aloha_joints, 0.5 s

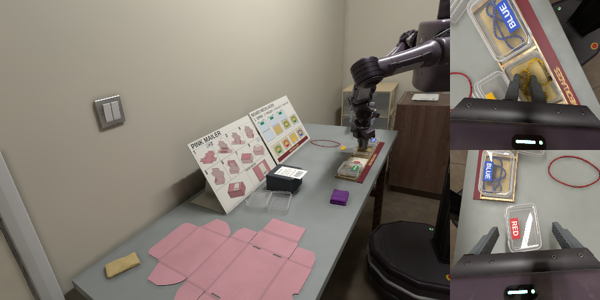R joints 53 92 -93 122 -35 4 27, 323 -269 82, 15 48 -86, 99 -12 11, 102. L joints 81 23 -120 108 -43 -10 27, 323 -8 36, -8 -30 -95, -64 75 -18, 19. Torso joints 800. Base. Camera 428 1452 605, 38 -85 -36, -92 -37 -11
[1.414, 0.405, -2.099, 1.886, -0.749, -0.181, 0.479, 0.17, 0.930, 1.606, -1.624, 2.134, -0.603, 0.076, 0.469, 0.92, 0.800, 0.000, 0.000, 0.000]

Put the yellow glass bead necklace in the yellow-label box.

[1.540, 0.478, -2.080, 2.011, -0.806, -0.124, 0.546, 0.17, 0.937, 1.616, -1.617, 2.146, -0.614, 0.079, 0.475, 0.92, 0.795, 0.000, 0.000, 0.000]
